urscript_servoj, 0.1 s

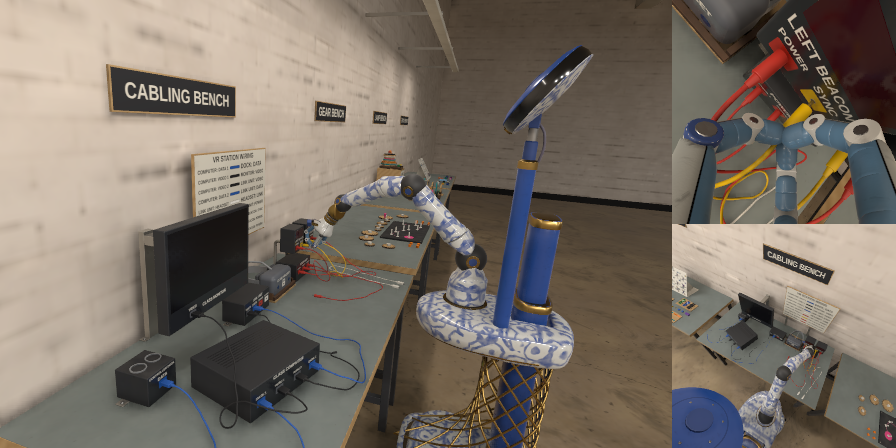R joints -9 39 -26 82 38 33 30, 727 -76 163, 56 0 -83, 35 -90 24, 0, tips 0 -8 134, 5 4 130, -7 7 134. Torso joints 529. Base. Camera 97 1527 702, 30 -92 -24, -95 -32 6
servoj([-0.1561, 0.6742, -0.4600, 1.4233, 0.6700, 0.5779, 0.5309])
rq_move(255)
set_thumb([0.000, -0.008, 0.134])
set_index([0.005, 0.004, 0.130])
set_middle([-0.007, 0.007, 0.134])
set_torso([0.529])
set_base([0.000, 0.000, 0.0000])

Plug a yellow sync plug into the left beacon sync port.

servoj([-0.1552, 0.6771, -0.4584, 1.4192, 0.6721, 0.5749, 0.5304])
rq_move(211)
set_thumb([0.000, 0.016, 0.112])
set_index([-0.018, -0.010, 0.103])
set_middle([0.021, -0.012, 0.099])
set_base([0.000, 0.000, -0.0004])
